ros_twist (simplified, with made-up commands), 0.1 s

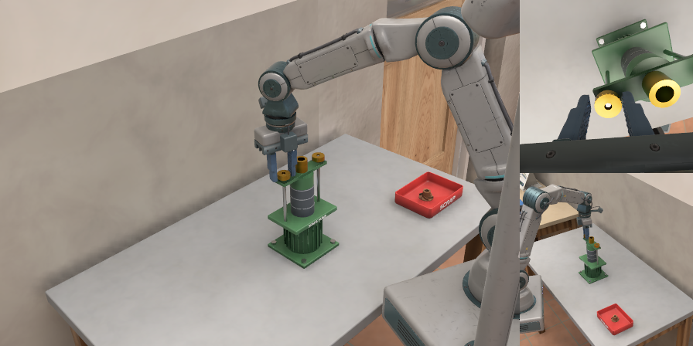R 443 329 1024, 0 0 -100, 13 -99 0, 37. Camera -646 734 1719, 82 -26 -51, -34 -94 -6

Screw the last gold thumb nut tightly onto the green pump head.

twist: {linear: {x: 0.000, y: 0.000, z: 0.000}, angular: {x: 0.00, y: 0.00, z: 2.17}}
gripper: {position: 0.037}
